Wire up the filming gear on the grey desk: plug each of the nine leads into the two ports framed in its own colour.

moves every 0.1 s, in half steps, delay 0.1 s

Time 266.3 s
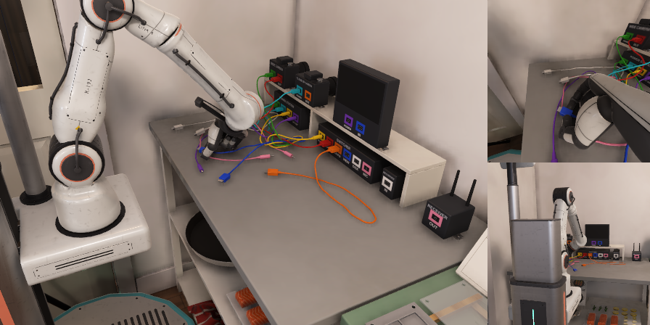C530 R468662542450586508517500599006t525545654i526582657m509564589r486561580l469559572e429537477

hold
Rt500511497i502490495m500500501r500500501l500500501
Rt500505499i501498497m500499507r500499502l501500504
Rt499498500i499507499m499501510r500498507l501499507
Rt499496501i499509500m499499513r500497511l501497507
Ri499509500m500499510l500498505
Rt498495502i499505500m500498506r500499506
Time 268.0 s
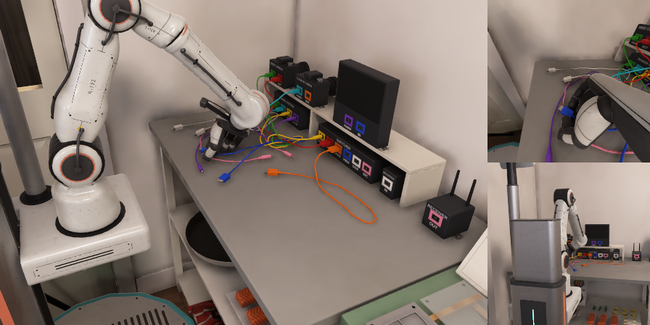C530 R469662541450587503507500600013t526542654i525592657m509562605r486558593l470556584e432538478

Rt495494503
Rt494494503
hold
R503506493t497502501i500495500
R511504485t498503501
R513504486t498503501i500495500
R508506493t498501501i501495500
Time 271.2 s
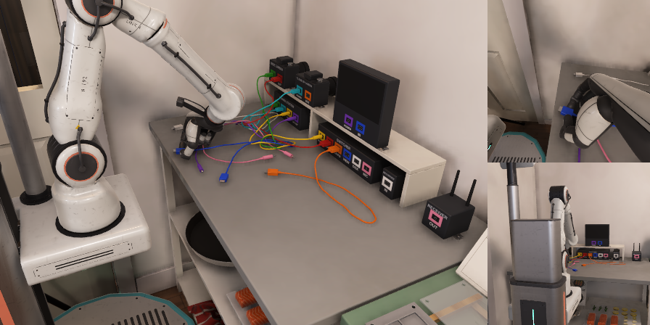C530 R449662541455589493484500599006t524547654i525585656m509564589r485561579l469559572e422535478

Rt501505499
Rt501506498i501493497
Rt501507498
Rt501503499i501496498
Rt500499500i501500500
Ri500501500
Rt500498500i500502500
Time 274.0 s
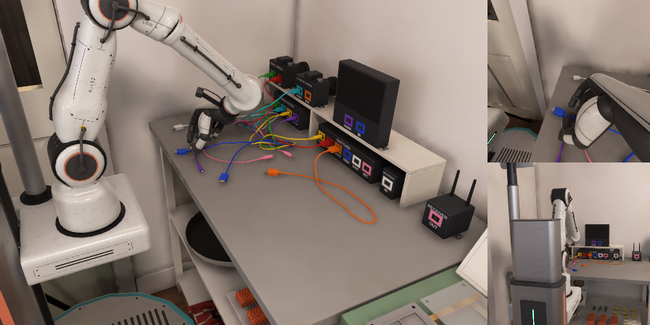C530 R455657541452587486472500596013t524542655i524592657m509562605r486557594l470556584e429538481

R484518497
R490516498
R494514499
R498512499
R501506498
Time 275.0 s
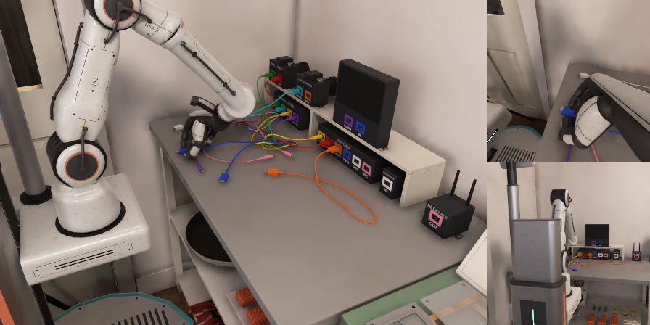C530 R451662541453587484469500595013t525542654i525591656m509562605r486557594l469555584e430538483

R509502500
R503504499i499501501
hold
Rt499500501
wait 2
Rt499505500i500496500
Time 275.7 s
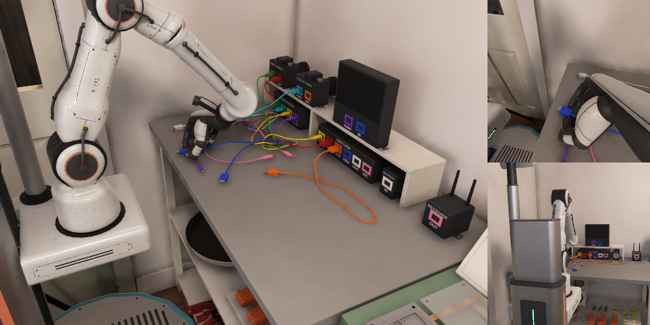C530 R452662541453587484469500595013t525542654i525591656m509562605r486557594l469555584e431539483

Rt500505500
Ri501495500
Ri500496500
Rt499502500i500496500
Rt499498500i499500500l501500500
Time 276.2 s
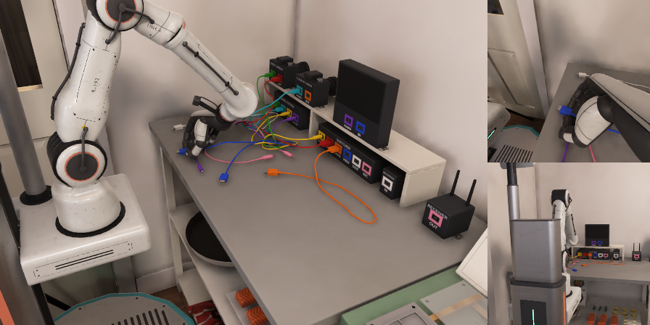C530 R452662541453587484469500595007t525546654i525586656m509562605r486557594l469555584e431539483

R499504497t500503498i501495498m500500498r500500498l501500499
Rt500508497i502491497m500499495r500500496l501501496
Rt500511496i502488495
Rt500511496m500500495r500500496l501501496
R499498497t500511496m500500495r500500496l501501497
R499490497r500501496l501501497
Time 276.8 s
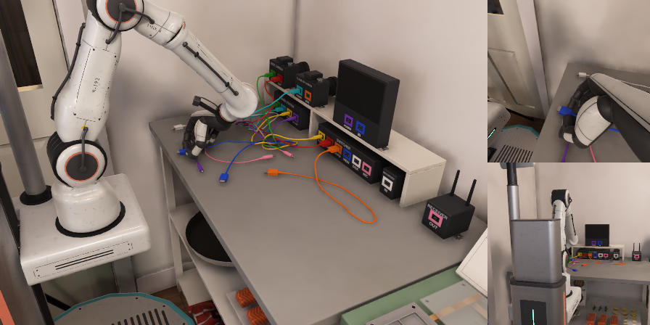C530 R452662541453587484469500595004t525546653i526584656m509561600r486557590l470557580e431539483

R499482497t501510497i502491496m500500496r500501496l500501497
R499474497t501506499i501494498m500500496r500501496l500501497
R500468500t501505499i501495498m500500496r500501496l500501497
R500464500m500501496r500501496l500501497
R499470497l500501497
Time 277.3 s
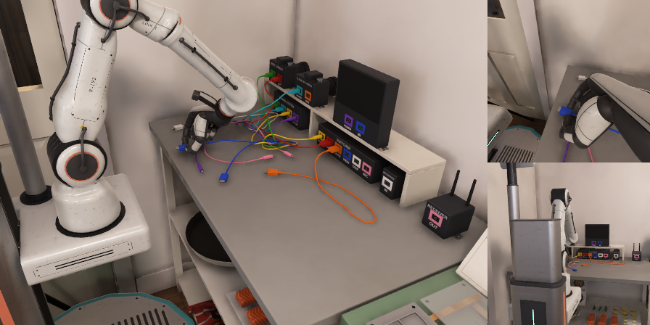C530 R452657541453587484469500595004t524547654i526584656m509561593r486558583l469558575e428538482

R499484497m500502498r500502498
hold
hold
Rm500501499r499502499
R500506504
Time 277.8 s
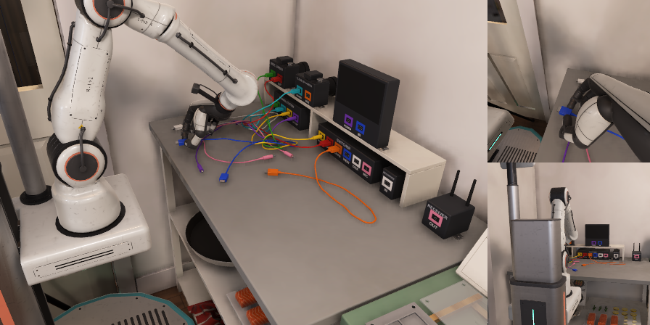C530 R452654541453587484469500595006t525547654i526584656m509563590r486560580l469559572e426537481

R502518514
R504526521
R503528523
R501526518t500506498
R501522507t500507497i501493497
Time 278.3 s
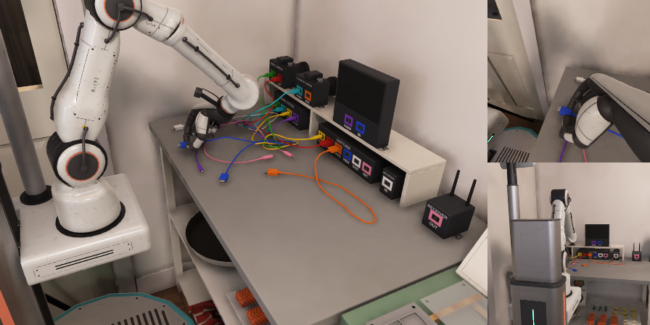C530 R453659545452586483468501595006t525547654i526584656m509564589r485561580l469559572e431539484

R500514500503500499500t501509497i502492496
Rt501505498i501495498
Ri501494498
hold
hold
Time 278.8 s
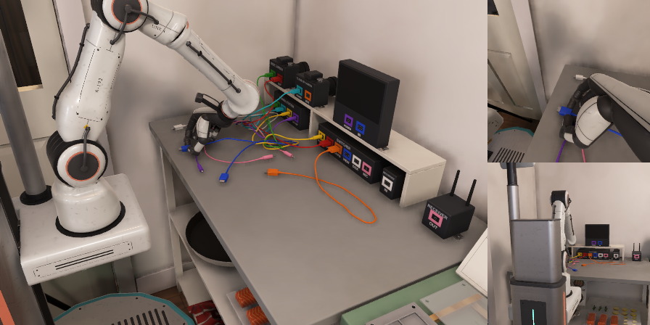C530 R453662546453587484468500595006t524547654i526584657m509564589r485561580l469559572e433540486

Rt501504499i501496498m500499501r500500501l500500501
Rt500499500i499501499m500498507r500498506l501499502
Rt500495500i499507499m500501510r500496512l501498506
Rt500493501i499509500m500499513r500498507l501497506
Rt500493501i499509500m500497508
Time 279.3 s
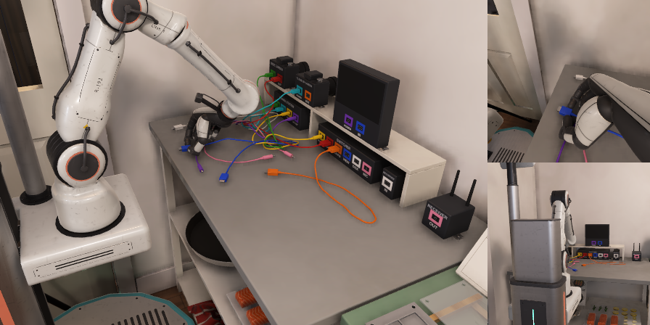C530 R453662546453587484468500595010t524544654i525588656m509563597r486558588l469558577e433540486

Ri500504500m500498506r500500503l500500502
Ri499501500m500500503l500500502
Rl501500502
Rr500500503l501500502
Rt499499500l501500502
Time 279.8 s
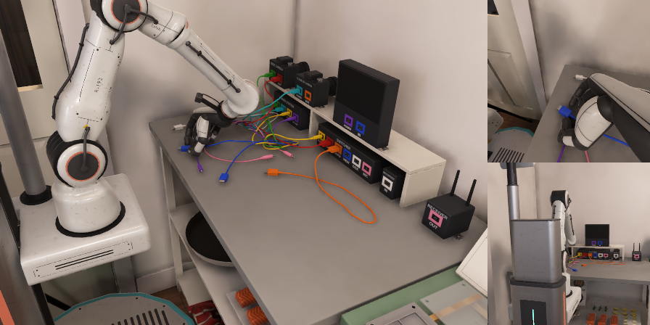C530 R453662546453587484468500595018t524539655i524594656m509562605r486558592l469556581e433540486

R499500497500496500500r500499503l500500502
R502498496500492500500l500500502
R503498497500488500500i500499500l500499502
R502500496500486500500t500501500l501499501
R502502496500490500500r500500499l501499501
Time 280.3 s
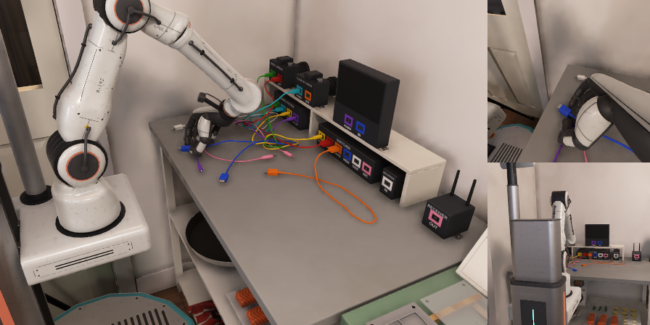C530 R454662546454587481462500593018t524538655i524594656m509562605r486556595l469556584e434541487

R502504496r500501499
hold
R499504497i500501500r500501499
hold
Ri500501501
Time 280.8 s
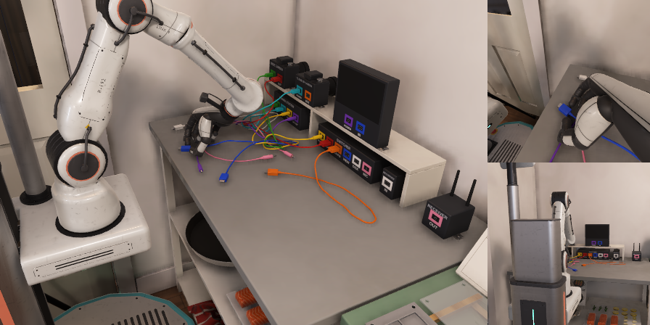C530 R454662546455587480459500591017t525539654i524594656m509562605r486557594l470555585e435541488

Rt499500501
hold
Rt499504501i500497501
R496502498t499505500i500496500
R496500498i500495500
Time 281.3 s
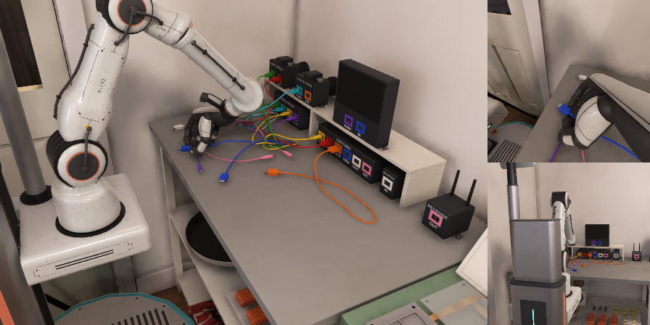C530 R454662546455587480459500591015t525541655i525593656m509562605r486557594l470555585e435541488

R496502498t500503500i501495500
R499504497i501495500
R499504497t500502500i501495500
R498502499t499502500i500495500
R496494498t499501499i500498499r500500499
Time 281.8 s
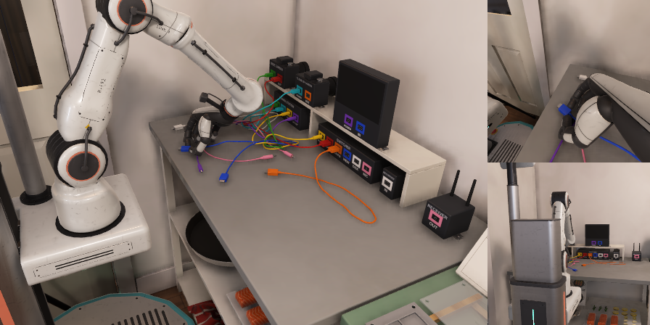C530 R454662546455587480459500591007t525545654i526586656m509562605r486557594l470555585e435541488

R497486497t500506498i501493497m500500496r500500496l500501497
R499476497t501510496i502490495m500499495l501501496
R499470497t501506498i501494498r500500496
R498464499m500500495r500500496l501501496
R498466499m500500495r500500496
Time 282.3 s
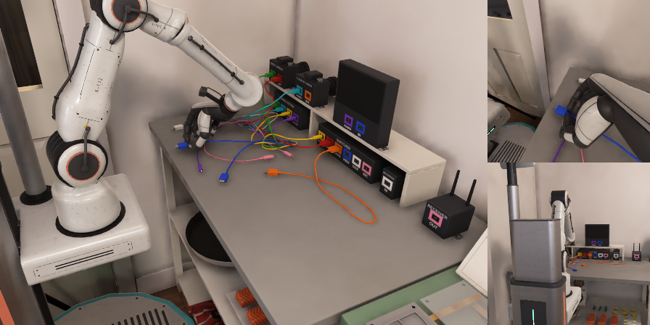C530 R454657546455587480459500591002t525547654i526582655m509561601r486557590l470556581e432540486

R501480498t500504499i500497499r500501496l501501497
R501494498t500504500i500496499m500500496r500501496l500501497
Rt499497503i499503503m500500499r500500499l500499500
Rt500502503i500499503m499501510r500499508l500498508
Rt499503502i500498503
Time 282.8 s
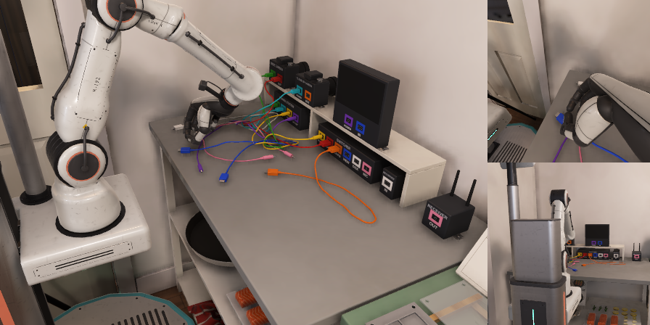C530 R454654546455587480459500591000t525551654i526579656m509561595r486558585l470557577e430539485

Rt500505500
R500498496500504500500t500496499i499506499
R507496490500518500500t500489500i498513499
R516496485500528500500t500487500i498514499
R521504479500530500500
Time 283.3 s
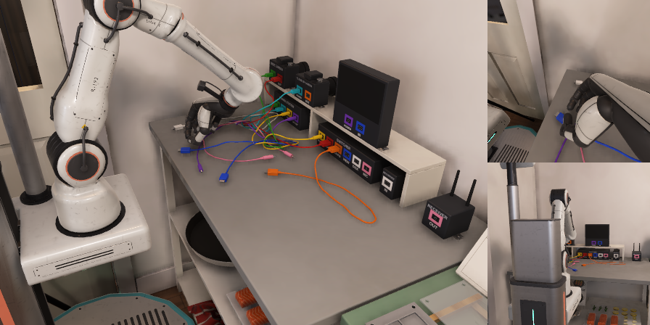C530 R455653545453587483467500594004t525548654i525585656m509562605r486557593l470555585e430538484

R521512479500524500500
R512508488500512500500
hold
hold
hold
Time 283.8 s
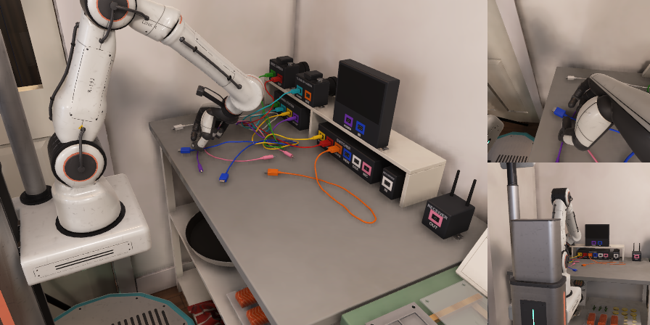C530 R458655542451586490481500598013t524541654i525591656m509562605r486557593l470555585e429537480

R487508499
R478518499
R478522501
R485520500
R492518499
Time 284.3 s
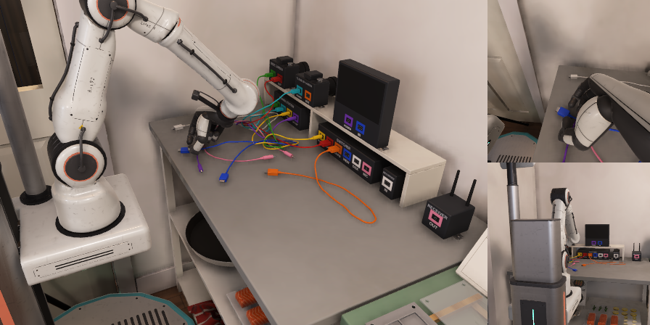C530 R455659543451586490481501598013t524542654i525591656m509562605r486557593l470555585e428537481

R494516499
R496512500
R498510499
R499506497
hold
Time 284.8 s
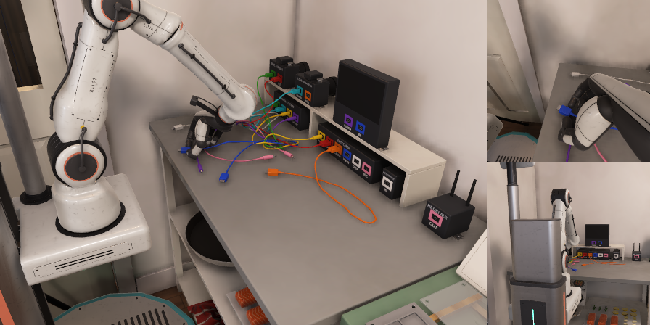C530 R454662543451586490481500598013t525542654i525591656m509562605r486557593l470555585e430538482

R499504497
Rt499500501i499501501
Rt499505501i500498501
R499502497t499507501i500496501
R499502497t499505500
Rt499503500i500495500
R499504497t499498500i500498500
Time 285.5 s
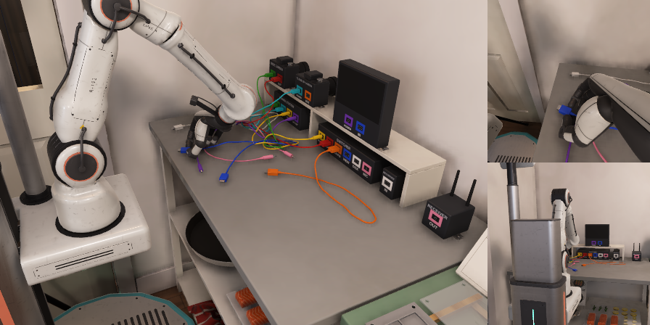C530 R454662543451587490481500598007t525547655i525588657m509562605r486557593l470555585e430538482

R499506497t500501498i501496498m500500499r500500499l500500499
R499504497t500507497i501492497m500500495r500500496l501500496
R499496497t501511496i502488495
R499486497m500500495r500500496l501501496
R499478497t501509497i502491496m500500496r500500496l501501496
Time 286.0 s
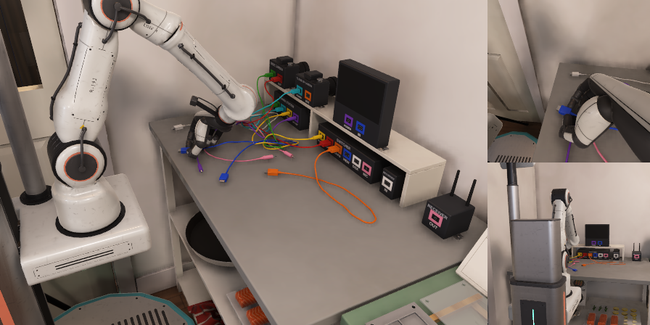C530 R454662543451587490481500598004t525548653i525585656m509562601r486557590l470556582e430538482

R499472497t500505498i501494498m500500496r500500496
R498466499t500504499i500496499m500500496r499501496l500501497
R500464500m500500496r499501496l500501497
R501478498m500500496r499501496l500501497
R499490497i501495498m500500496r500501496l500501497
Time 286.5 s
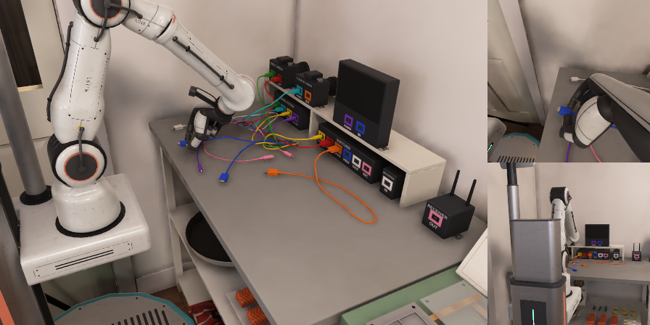C530 R454655543451587490481500598004t525548654i525585656m509562595r486557584l470557577e425536479

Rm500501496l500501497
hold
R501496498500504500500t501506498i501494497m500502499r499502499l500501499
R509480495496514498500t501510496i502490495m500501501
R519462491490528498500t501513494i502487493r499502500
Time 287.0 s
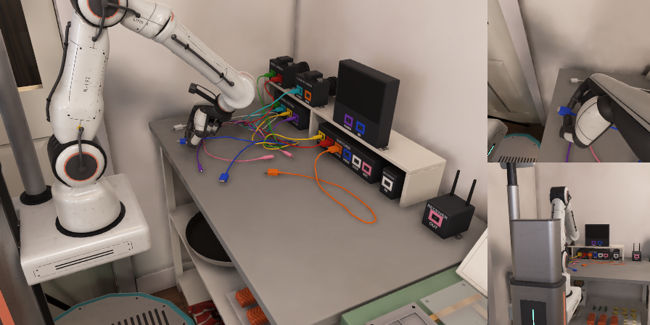C530 R454653543451587490482501598005t525547654i525585656m509563590r486559580l469559573e424536479

R530456487486540498500t502515494i503486493m501500500r500502500
R536460483484546497500t502518492i503483491m500500499
R541466481484548497500t503521490i504480489r500501499
R547470479485548495500t503523488i505477487
R549474478485548495500t503526486i505475485
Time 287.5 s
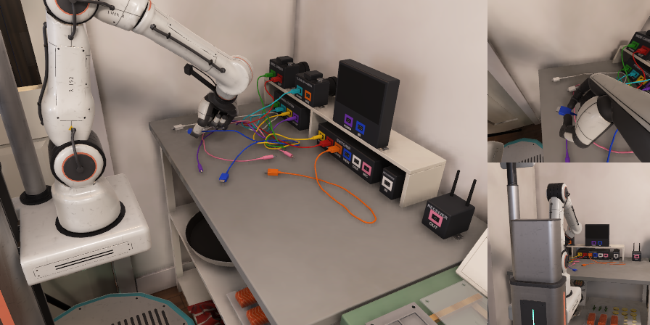C530 R462644540450587498519513597004t524548654i525585656m509564590r486561580l469559573e412532471

R551474479485548495500t504529484i506472483
R551476479485548495500m500500499
R554480478485550493500
R555482476485550493500
R556484477487550494500
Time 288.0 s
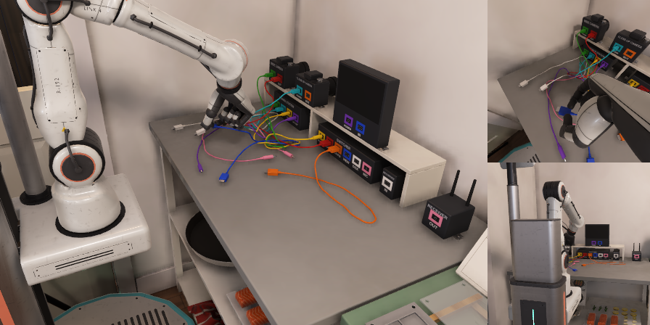C530 R477637535454588508560525576004t524548654i526585657m509564589r486561580l469559573e402532466

R556486477488550492500
R557488475488550492500
R557490475491548491500
R559496476491550491500
R559498476493550492500
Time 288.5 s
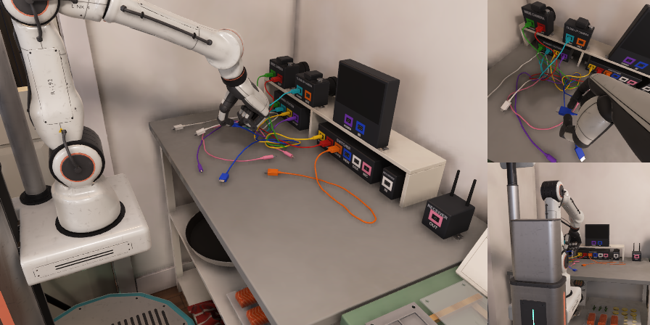C530 R493634529464592519589527536004t524548654i526585657m509564589r486561580l469559573e397532465

R560502474493550490500
R563506473495550491500
R562508475496550489500
R564512474496552489500
R564516474499550488500
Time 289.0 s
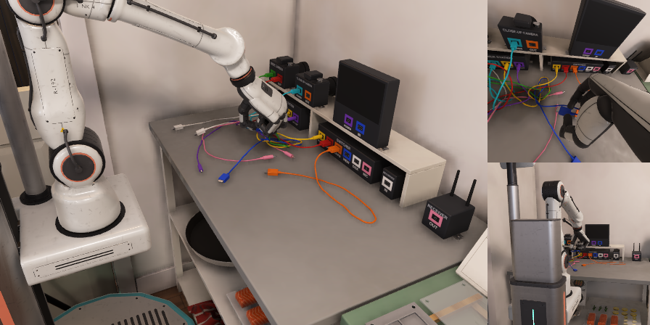C530 R511635523482594528597522489004t524548654i526585657m509564589r486561580l469559573e400532466

R564520474499550488500
R566522475499550488500
R568524476500552485500
R567530478502552486500
R569532483503550484500
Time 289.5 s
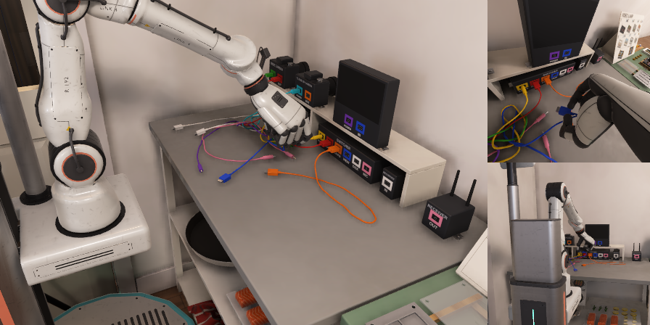C530 R530641516506595532583513445004t524548654i526585657m509564589r486561580l469559573e411532471

R571536484502550481500
R573536489501548478500
R573536494501544478500
R568532500501530483500
R559528505500516489500
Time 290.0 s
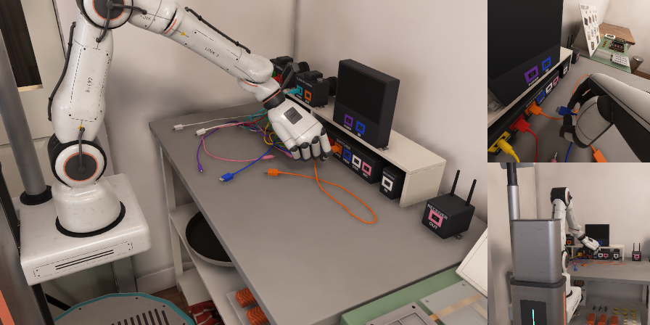C530 R551649512534590526552505415004t524548654i526585657m509564589r486561580l469559573e429538481

R545518507499508493500
R533512509498504495500
R517504506t504528485i505474484l500500499
Rt504525487i505476486r500501499
R499498497501500498500t503522489i504479488
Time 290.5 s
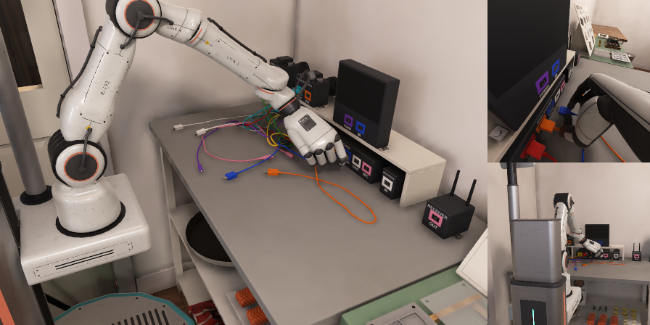C530 R563654514541588523545502411004t524548654i526585657m509564589r486561580l469559572e440543486

Rt503518491i503483490m500501498r500501498l500501499
Rt502513494i503487493
R500498500m500500499l501500500
R505498504501500503500m500500501r499500500
R509496509
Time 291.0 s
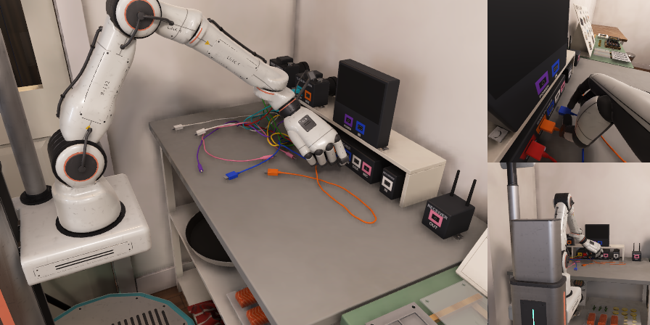C530 R563654514542588523545502411005t525548654i526585656m509565587r486562578l468560571e440543486

R512496508t502515493i502486492r500500501l501500501
R511498505i502486493
R507498503t502513494i502487494
R505498502t501514494i502486493
R506498501m500499501
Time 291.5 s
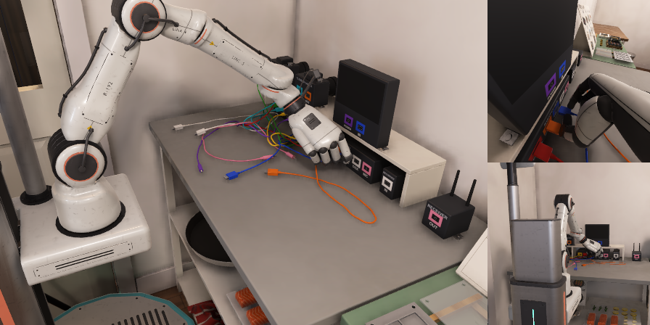C530 R566654516541588523545503411005t525548654i526585656m509565588r486562579l469560572e442545488

R506498501
R504498500500500500500t502517492i503483491
Rt503520490i504480489
Rt504523489i505477487
Rt504526487i505475485
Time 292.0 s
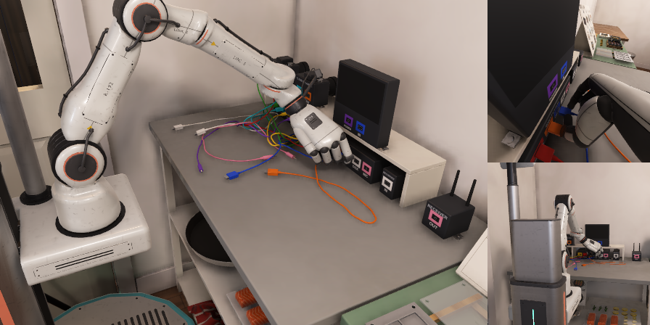C530 R567654516541588523545503411004t524548654i525585657m509564589r486562579l469560572e443545488

Rt505530484i506471482
R504498502
Ri506471481
hold
hold
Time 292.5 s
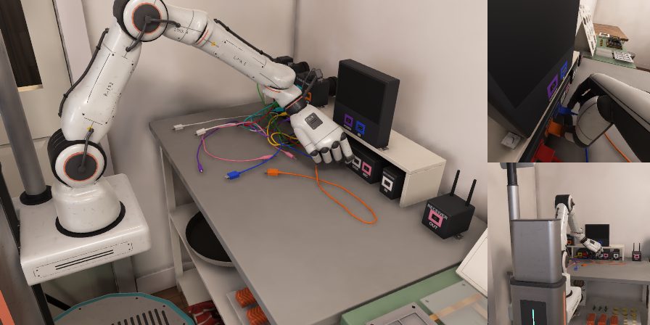C530 R567654516541588523545503411004t523549654i526585657m509564589r486562579l469560572e443545488

hold
R505500502
R507498503499500502500
R509498504
R510498507
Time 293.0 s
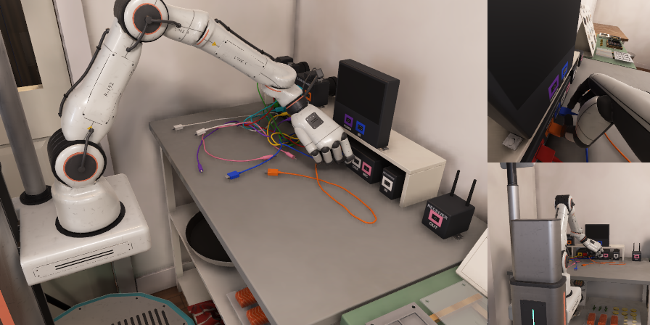C530 R568654516540589523544503410004t522549654i525585657m509564589r486562579l469560572e443546488

R512498508
R511498509
R509500509
hold
hold
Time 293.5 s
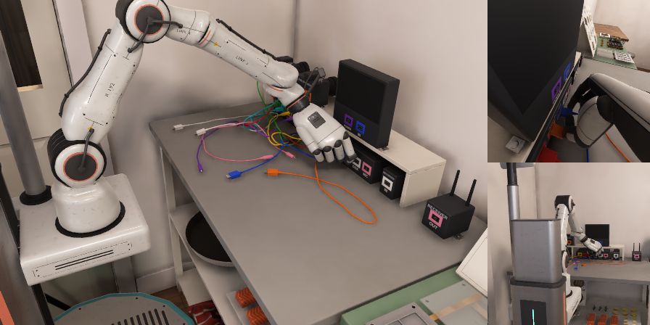C530 R569654516540589523545503411004t519549653i525585657m509564589r486562579l469560572e444546488

hold
Rt511529485
R503500503
R500498500
hold
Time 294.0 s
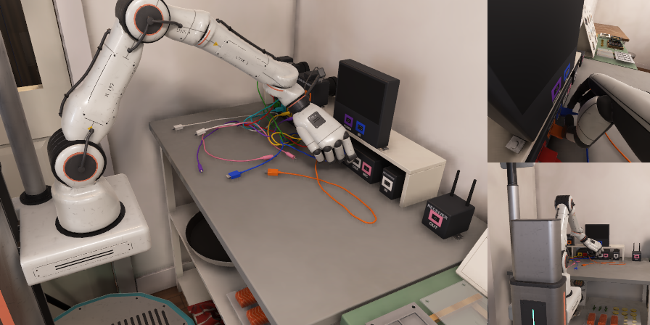C530 R569653516540589523545503411004t521549654i525585657m509564589r486562579l469560572e444546488

hold
R502498501
hold
hold
Rt505517493i504483491
Rt500502499i500498499
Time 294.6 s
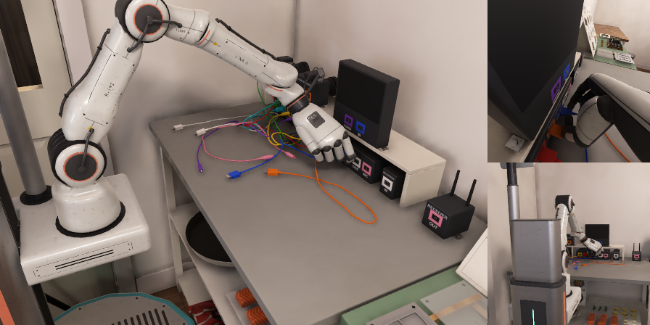C530 R568653516540589523545503411004t522549654i525585657m509564589r486562579l469560572e444546488

Rt500499500i500501500
Rt500498500i499502500
Rt501498500i500502500
R501500498t501497500i499502500
Rt501496501i499502500
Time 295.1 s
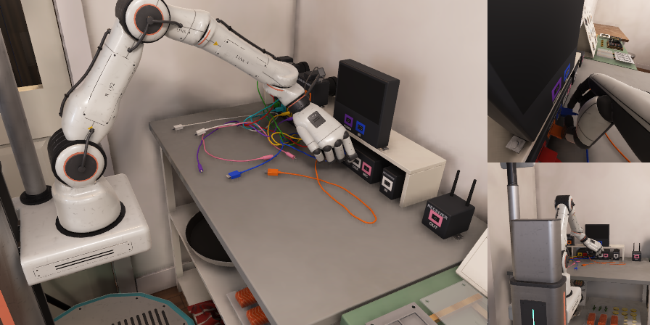C530 R569653516540589523545503411007t521547654i525587657m509564589r486562579l469560572e444546488

hold
Rt501497501
hold
R496500500t501497501
R492500499
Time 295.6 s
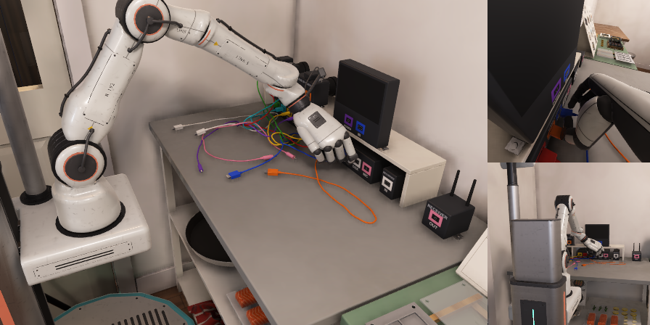C530 R569653516540589523545503411010t521544653i525589657m509564589r486562579l469560572e444546488

R487502494504502502500t501498501
R483504490514504504500
R482504487520504505500i500501500m500500501r500500501l500500501
R486506487520504505500t499501500
R492506490516502503500t500502500m500499505r500499502l500499502
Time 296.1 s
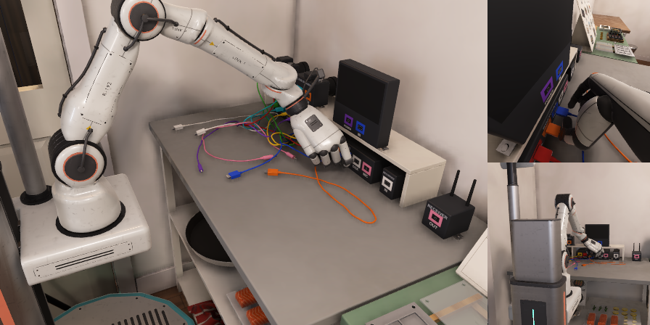C530 R566654515539587530543512410013t523542655i525589657m509564589r486562579l468560572e441544486

Rt501502500m500499508r500495505l501497507
Ri500500499m500500508r500498505l501498505
Rm500500508r500496506l502498507
Rt501500500m500499506r500498504l501498504
Rr500498504
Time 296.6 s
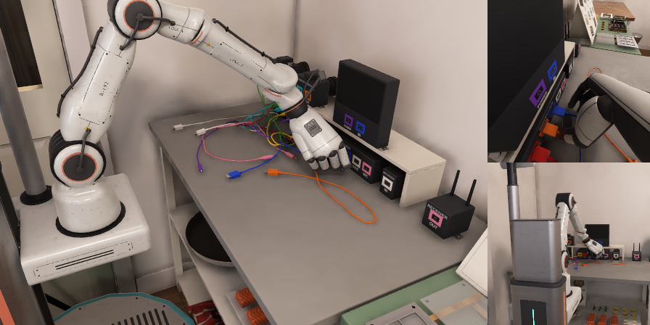C530 R565655514538585536542519411011t523544655i525590657m509563599r486558586l469557579e441543484

R498498499t501500500i500498500m500500504r500501506l501499504
R494494504i501495500r500501505l501500503
R490490508
R492492507i500495500m500500501
Ri500495500
